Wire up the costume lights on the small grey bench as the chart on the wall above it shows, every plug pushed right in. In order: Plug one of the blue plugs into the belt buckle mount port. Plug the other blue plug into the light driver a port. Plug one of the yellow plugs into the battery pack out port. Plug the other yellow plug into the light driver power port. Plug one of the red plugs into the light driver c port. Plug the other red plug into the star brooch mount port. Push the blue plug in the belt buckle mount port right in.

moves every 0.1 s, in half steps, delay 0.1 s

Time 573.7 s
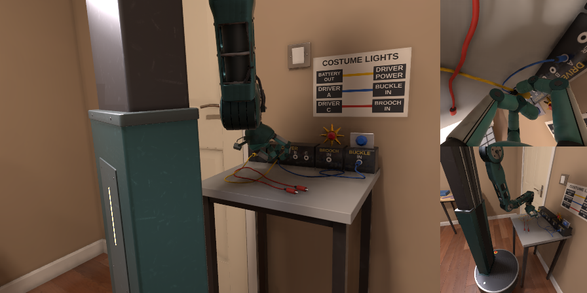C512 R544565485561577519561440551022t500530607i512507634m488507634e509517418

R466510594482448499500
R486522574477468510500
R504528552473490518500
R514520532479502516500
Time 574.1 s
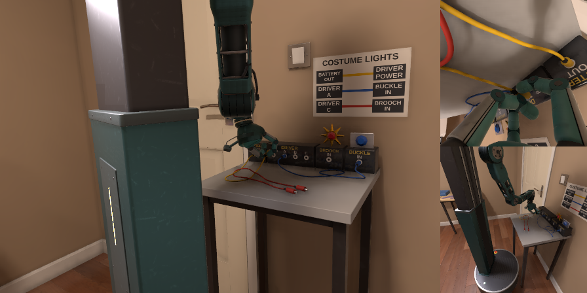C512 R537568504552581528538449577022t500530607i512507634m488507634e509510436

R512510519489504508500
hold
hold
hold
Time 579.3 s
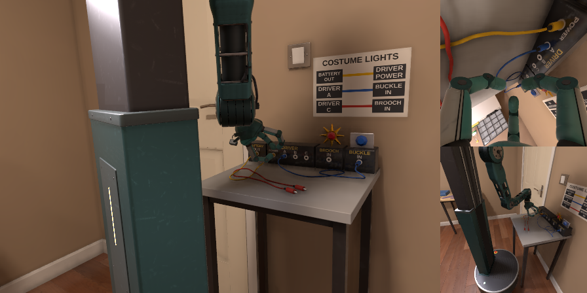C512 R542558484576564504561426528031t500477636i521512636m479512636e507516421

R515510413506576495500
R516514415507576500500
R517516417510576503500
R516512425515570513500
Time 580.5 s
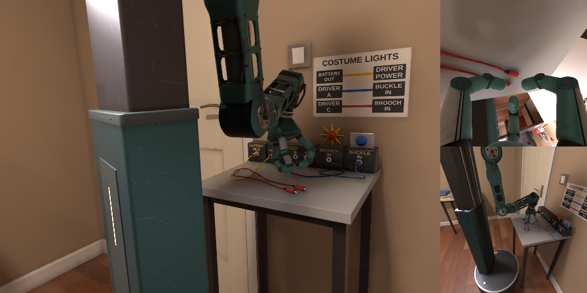C512 R547563445519591462556458428030t500477636i520512636m479512636e510520402

hold
Rt500510504
Rt500507508
Rt500514500
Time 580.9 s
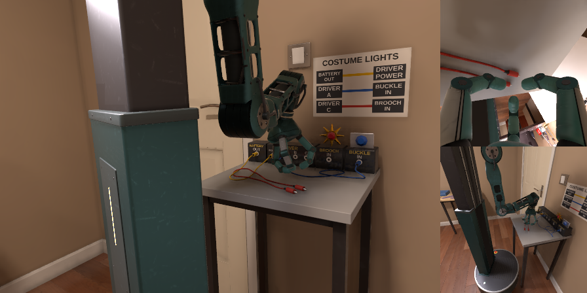C512 R547564445519591462556458428029t500479638i520512636m479512636e510520402

Rt500521489
Rt500521488
Rt500519486
Rt500517484
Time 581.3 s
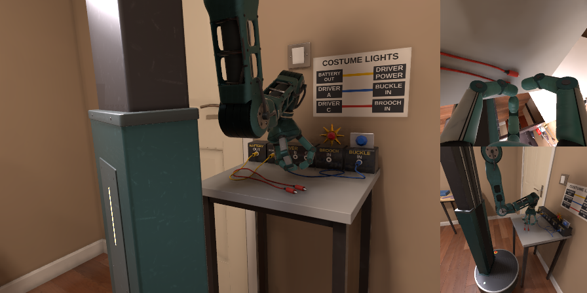C512 R547564445519590462556458428016t500502632i520512636m479512636e510520402

Rt500516484
Rt500514485
Rt500511488
hold
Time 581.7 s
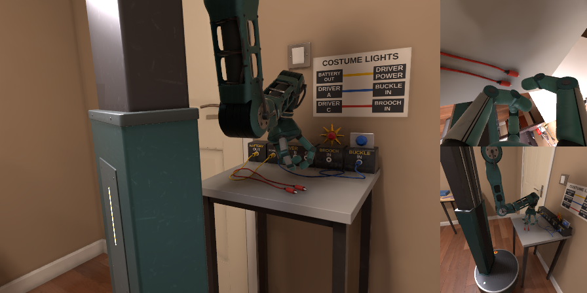C512 R547564445519590462556458428030t500523613i520512636m479512636e510520402

Rt500503497
R500502497t500501500
R500518497
R499536498
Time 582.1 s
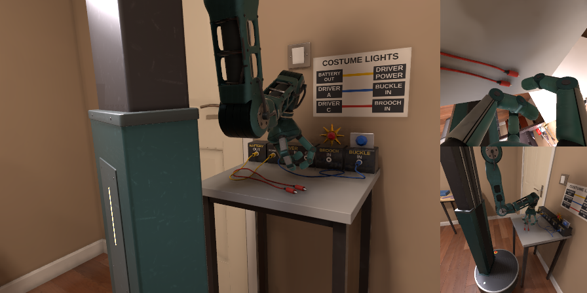C512 R547564445519590462556458428035t500530606i520512636m479512636e510520401

R500550500500498497500
R500552500
R499542498
R500526500
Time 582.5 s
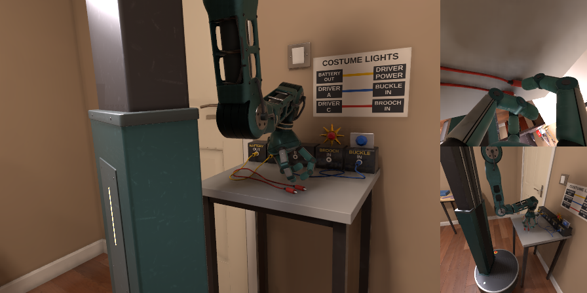C512 R547573445520590462556457429035t500530607i520512636m479512636e509520400

R500512500
hold
hold
hold
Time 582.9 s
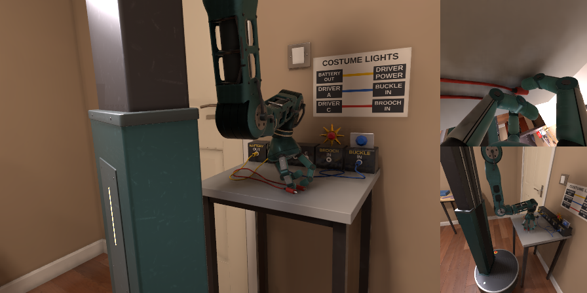C512 R547576445521590462556457429035t500530607i520512636m479512636e509520399

Ri493496502m507496502
Ri491495500m508495500
Ri489494494m511494494
Ri488493491m512493492
Ri488493490m512493491
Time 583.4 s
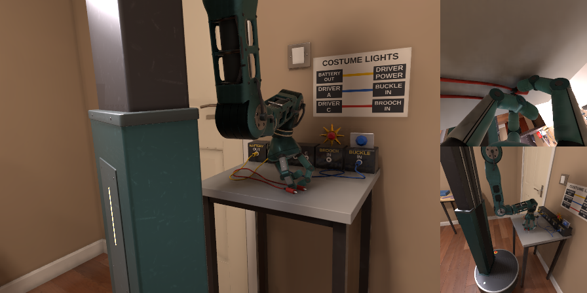C512 R547576445521590462556458429024t500530607i513508636m486508636e509520399

Ri488493490m512493490
Rt500499498
Rt500499497
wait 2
R501480502500498500500
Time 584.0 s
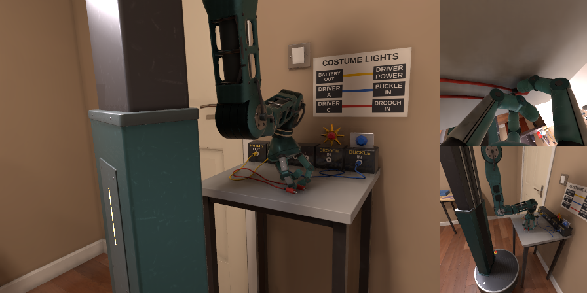C512 R547576445521590462556458429024t500529604i513508635m486508636e509520399

R502462506500492500500
R504454522500472500500
R508458537500448500500
R512470549499432496500
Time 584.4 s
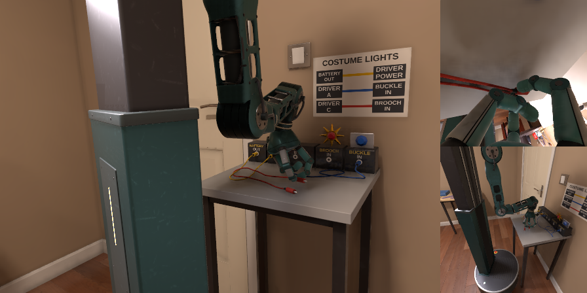C512 R548570447524590465562458434024t500529604i513508635m486508636e510520401

R513484553498426491500
R513492553498426487500
R513494550497428482500
R516494551499426486500
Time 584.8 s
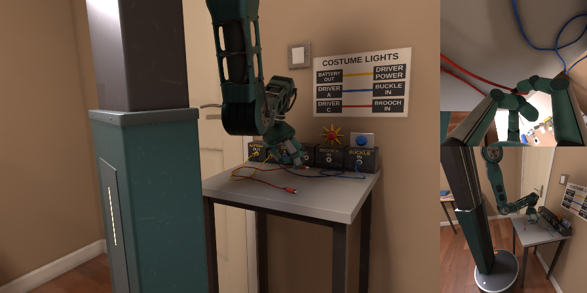C512 R551566458543588481584453472023t500529604i513508635m486508636e512520406

R517496552502424489500
R517498552504426495500
R518500554503424498500
R521502554503424500500
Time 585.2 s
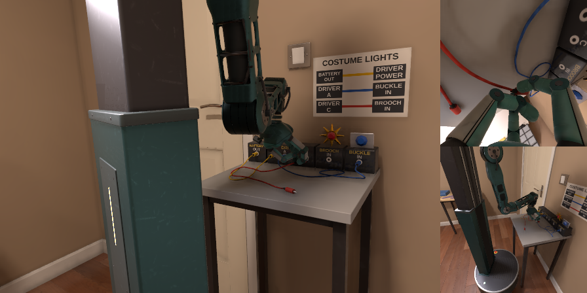C512 R555565469554584508582445518023t500529604i513508635m486508636e512519408

R521504554503424500500
R522506556502426503500
R524510557499432506500
R523522550492454509500
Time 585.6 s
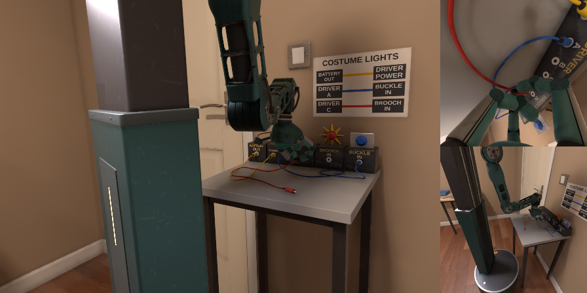C512 R559566481541584537562445557023t500529604i513508635m486508636e516518413

R520528540486478511500
R516520528486492511500
R511508517489498508500
R506502508
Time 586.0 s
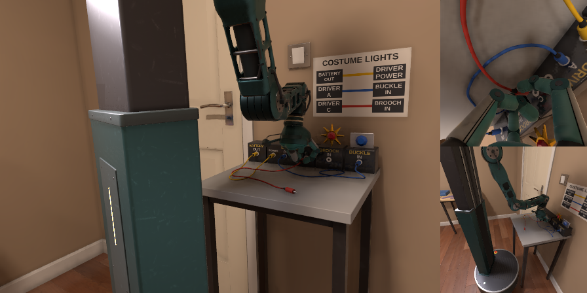C512 R563570490526589537551455573023t500529604i513508635m486508636e523513425

hold
hold
hold
R501496504498504501500
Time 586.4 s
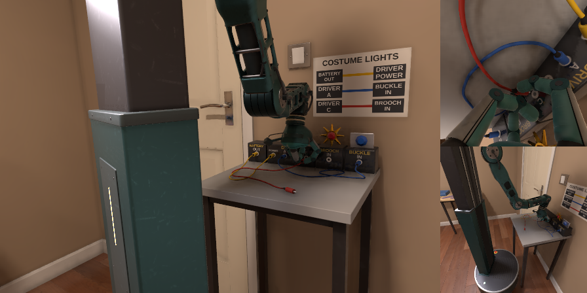C512 R564571491524590535552457574023t500529604i513508635m486508636e525512427

R503492510498508501500
R504492512
R504498509500504500500
R505500506
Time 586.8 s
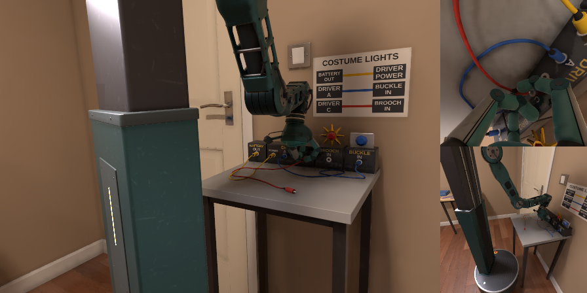C512 R564570493525591534555458572023t500529604i513508635m486508636e526511429

R505500506500500500500
R504500509
R504502509
R507502510t500500502
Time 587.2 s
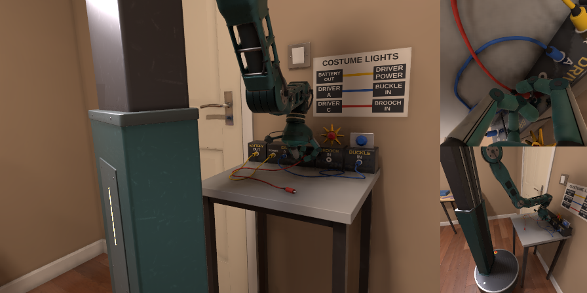C512 R565570494525591533555458572021t500529604i512507634m488507634e527510431

R508500511t500501502
R512498516t500501502
R513498520m510495493
R515494523t500499498
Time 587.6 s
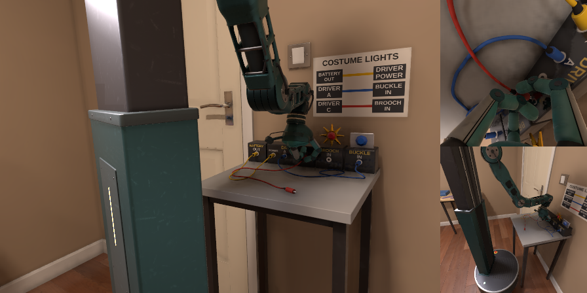C512 R566571495525591533555459573021t500529606i512507633m488507633e528509432

R517492525
hold
R516492521
R506496508
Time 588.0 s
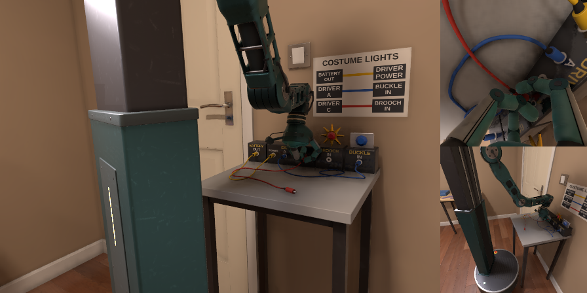C512 R566571496525591533555459572020t500529604i511507633m488507633e529508434

R496502491
R494502489
R494500492
R498500497
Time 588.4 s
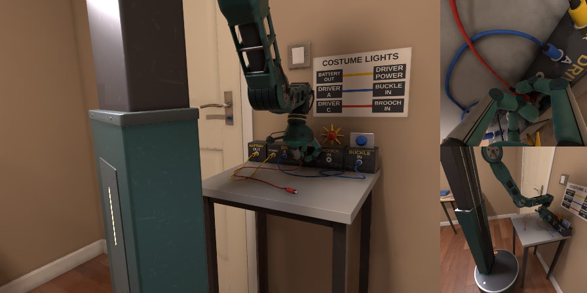C512 R567571496525591534555458572020t500529604i512507633m488507633e528509433

hold
hold
hold
R500502500510496493500
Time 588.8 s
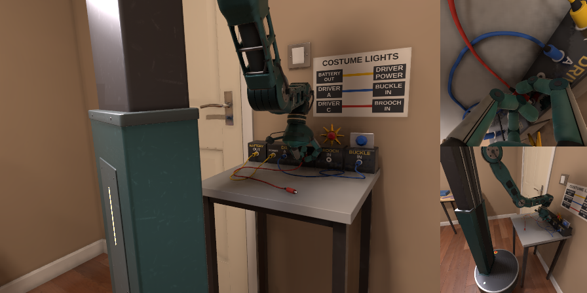C512 R567571496525591534555458572020t500528604i512507633m488507633e528509432

R501502502518492487500
R504502505514494489500
R507498510
R510500513
